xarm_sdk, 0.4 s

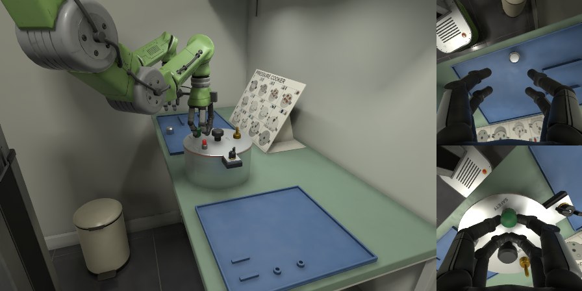R 452 139 145, 1 0 -100, 71 70 1, 19, tips 17 -18 146, 18 17 146, -18 4 145, -18 -5 145. L 451 490 149, 0 0 -100, 44 90 0, 61, tips 19 38 146, 18 -39 147, -18 -39 146, -18 39 146. Base. Camera 141 -639 465, 39 83 -41, 90 -43 -1
right.set_servo_cartesian([451.7, 139.4, 145.3, 179.6, 0.2, 134.7])
right.set_gripper_position(128)
right.move_thumb(17.5, -17.6, 145.5)
right.move_index(18.4, 17.4, 146.0)
right.move_middle(-18.4, 3.8, 145.4)
right.move_ring(-18.4, -5.3, 145.1)
left.set_servo_cartesian([451.5, 489.7, 148.5, -179.9, 0.0, 153.7])
left.set_gripper_position(412)
left.move_thumb(18.8, 38.4, 146.5)
left.move_index(18.4, -38.7, 146.8)
left.move_middle(-18.4, -38.8, 146.3)
left.move_ring(-18.4, 38.8, 146.4)
base.move(0.0, 0.0, 0.0)

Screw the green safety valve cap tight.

right.set_servo_cartesian([441.5, 134.8, 145.3, 179.8, 0.1, 103.4])
right.set_gripper_position(28)
right.move_thumb(18.1, 11.7, 129.7)
right.move_index(18.4, -24.9, 119.0)
right.move_middle(-18.4, -35.1, 114.5)
right.move_ring(-18.4, 33.6, 115.2)
left.set_servo_cartesian([451.2, 489.8, 148.6, -180.0, 0.0, 153.7])
left.move_thumb(18.8, 38.6, 146.5)
left.move_index(18.4, -38.6, 146.8)
left.move_middle(-18.4, -39.1, 146.3)
left.move_ring(-18.4, 39.4, 146.3)
base.move(0.0, 0.1, 0.0)
